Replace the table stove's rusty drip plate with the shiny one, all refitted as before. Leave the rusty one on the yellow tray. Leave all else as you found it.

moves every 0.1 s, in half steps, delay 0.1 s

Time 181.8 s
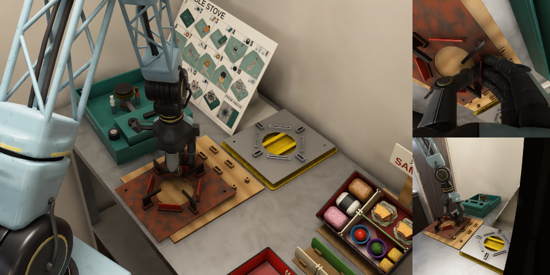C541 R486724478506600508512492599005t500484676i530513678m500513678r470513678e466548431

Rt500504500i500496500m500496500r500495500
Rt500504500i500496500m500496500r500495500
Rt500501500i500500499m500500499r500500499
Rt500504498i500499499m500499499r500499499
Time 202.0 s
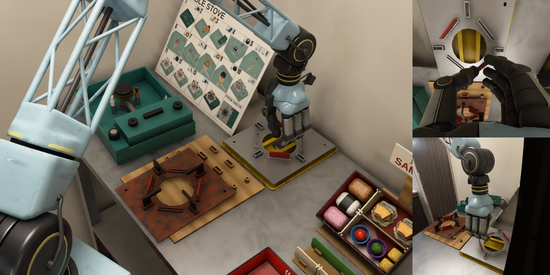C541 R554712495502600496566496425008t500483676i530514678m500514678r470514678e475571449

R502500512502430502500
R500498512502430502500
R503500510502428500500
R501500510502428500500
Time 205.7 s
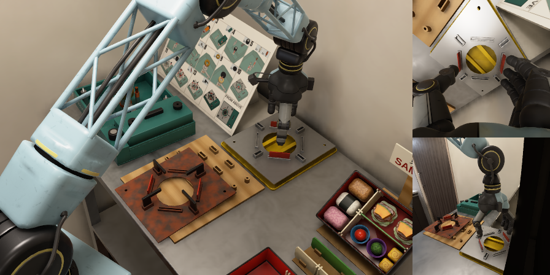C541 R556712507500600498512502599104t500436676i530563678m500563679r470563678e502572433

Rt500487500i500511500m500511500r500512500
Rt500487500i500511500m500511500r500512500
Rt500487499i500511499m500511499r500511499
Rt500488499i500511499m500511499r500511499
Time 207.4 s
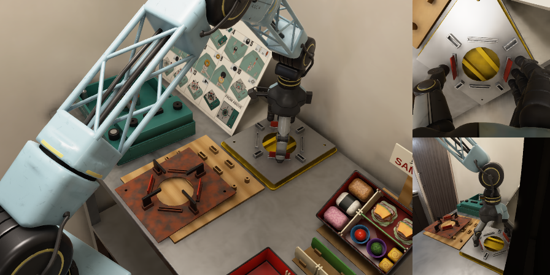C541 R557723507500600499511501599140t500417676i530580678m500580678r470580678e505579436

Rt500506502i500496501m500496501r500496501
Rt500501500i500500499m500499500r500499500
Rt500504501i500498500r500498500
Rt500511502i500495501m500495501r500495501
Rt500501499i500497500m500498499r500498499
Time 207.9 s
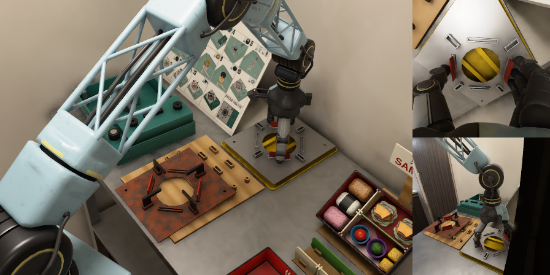C541 R557724507500600499511501599136t500419677i530578678m500578679r470578679e505579436

Rt500503498i500495499m500495499r500496499
Rt500495498i500493499m500494499r500494499
Ri500496500m500496500r500495500
Ri500500501m500495500r500495500
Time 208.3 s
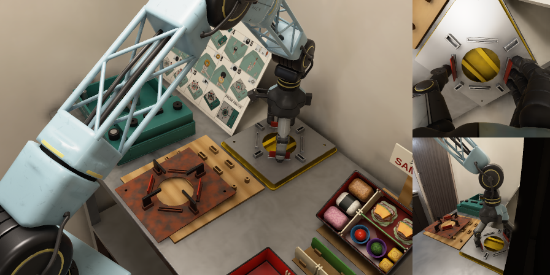C541 R557724507500600499511501599127t500422676i530572678m500573678r470572678e505579436

Ri500502500m500495500r500495500
Rt500502500i500499500m500499500r500499500
Rt500514502i500493501m500496501r500495501
Rt500524502i500488501m500491501r500491501
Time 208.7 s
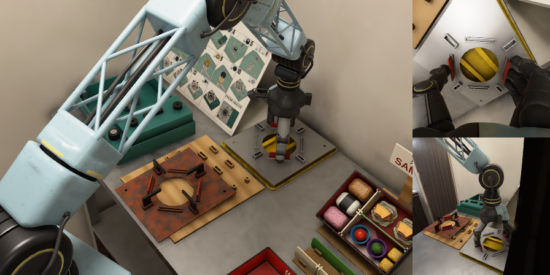C541 R557724507500600499511501599126t500419676i530572678m500569678r470568678e505579436

Rt500530502i500486501m500486501r500486501
Rt500527502r500485501
Rt500529501i500484501m500483501r500483501
Rr500483501
hold
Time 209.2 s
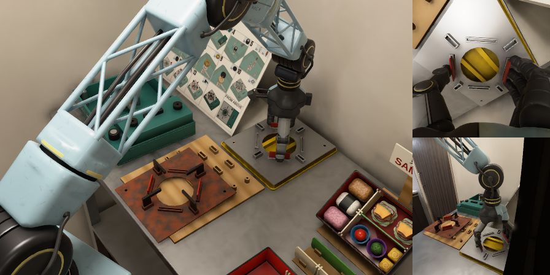C541 R557724507500600499511501599121t500424676i530568678m500568678r470567678e505579436

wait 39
R500494500
R500488500
R500482500
R500480500
R500478500
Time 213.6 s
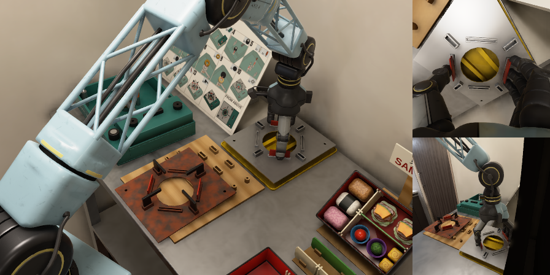C541 R557722507500600499511501599121t500424676i530568678m500568678r470567678e505578436

R500476500
R500472500
R500472500
R500480500
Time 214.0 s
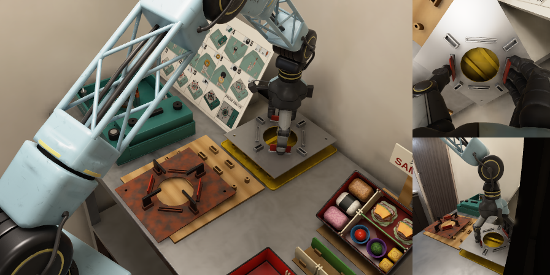C541 R557717507500600499511501599121t500424676i530568678m500568678r470567678e504575435

hold
hold
hold
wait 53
R500484500
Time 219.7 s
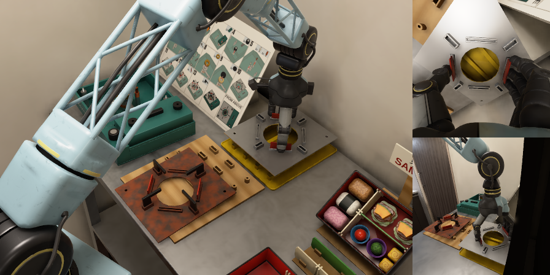C541 R557715507500600499511501599121t500424676i530568678m500568678r470567678e503574434

R500468500
R500450498
R498436498
R491422493
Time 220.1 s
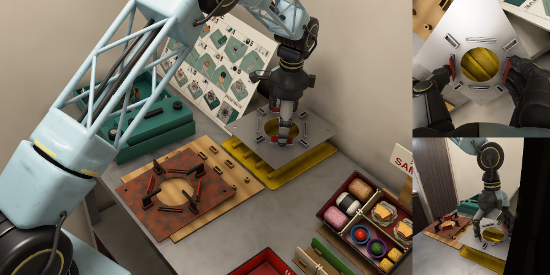C541 R557706507500600499511501599121t500424676i530568678m500568678r470567678e501569431

R478416483
R451440461
R425472441
R414492432
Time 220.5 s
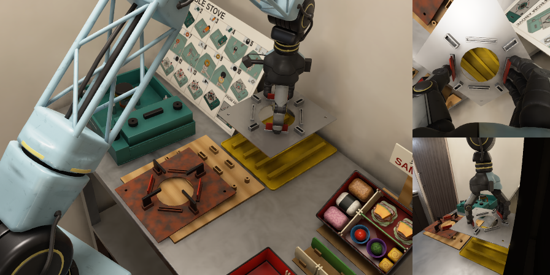C541 R547694499501600500511500599121t500424676i530568678m500568678r470567678e493555423

R413496430
R413498430
R412498436
R407496459498502502500
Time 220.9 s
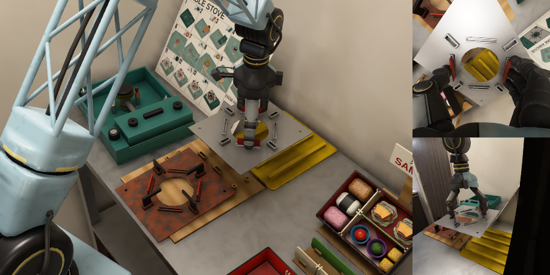C541 R530694486501600500511500599121t500424676i530568678m500568678r470567678e485546417

R403496487
R406498526498504500500
R414500557
R417498574m500484501
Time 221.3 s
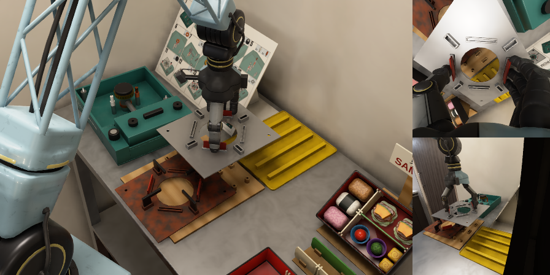C541 R507694488501600499514500599121t500424676i530568678m500568678r470567678e472540417

R419498576500502502500
R419498576
R417498574500502500500
R417498574500502500500
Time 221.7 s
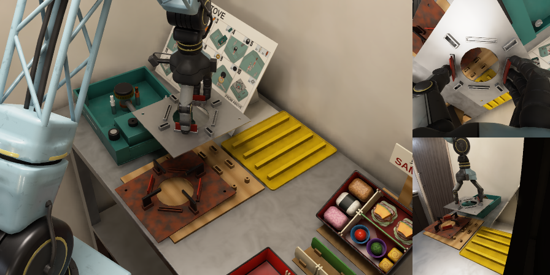C541 R492694503501600499515501599121t500424676i530568678m500568678r470567678e467543424

R417498574502502500500
R419498574502502500500
R418498572500504500500
R417498574
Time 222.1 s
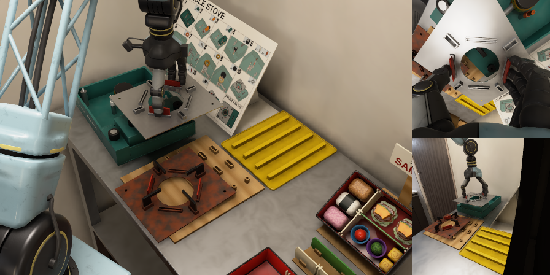C541 R474694519501600499517501598121t500424676i530568678m500568678r470567678e458547433

R419498574502502500500
R420498572
R420498572502502500500
R420500572
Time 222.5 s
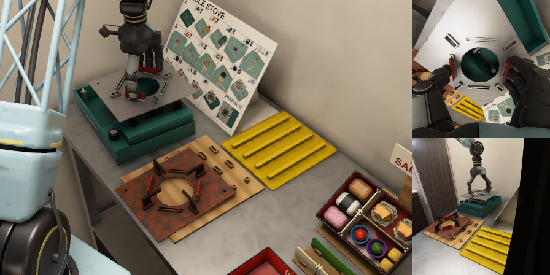C541 R456694535501600499519501598121t500424676i530568678m500568678r470567678e450554443

R427508565500502500500
R449530546
R472548527r500484501
R491544509502500500500
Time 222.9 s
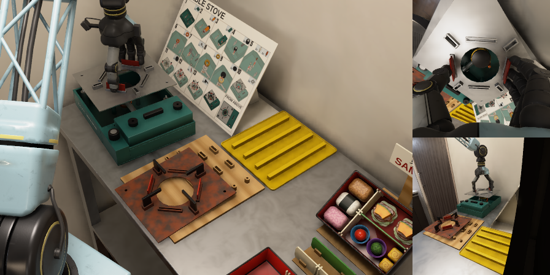C541 R442700548502600498521502598121t500424676i530568678m500568678r470567678e441565454

R498528502
R500512498
hold
hold
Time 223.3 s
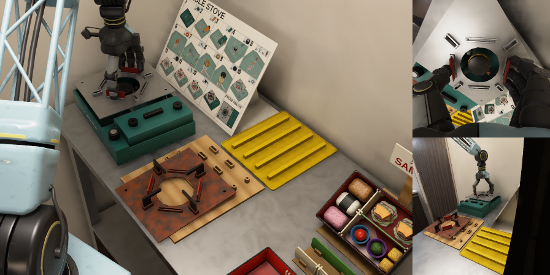C541 R442705549502600499521501598121t500424676i530568678m500568678r470567678e441567455

hold
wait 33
R500498498
R499502496
R499504496t500529502
